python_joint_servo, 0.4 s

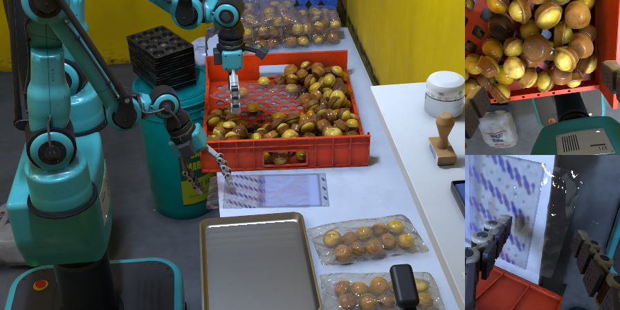R joints -11 8 157 -8 68 110, 402 -137 784, 40 -5 -92, -91 10 -40, 69. L joints -15 12 119 0 90 15, 472 56 904, 0 0 -100, 0 -100 0, 116. Torso joints 23. Camera 414 -1728 1919, 2 83 -55, 100 -6 -5
right.servo_j([-0.200, 0.142, 2.748, -0.140, 1.182, 1.912])
right.gripper.move(0.069)
left.servo_j([-0.270, 0.201, 2.069, -0.002, 1.570, 0.270])
left.gripper.move(0.116)
torso.move(0.023)

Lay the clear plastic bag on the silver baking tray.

right.servo_j([-0.178, 0.286, 2.861, -0.129, 1.167, 1.890])
left.servo_j([-0.270, 0.199, 2.068, -0.002, 1.569, 0.270])
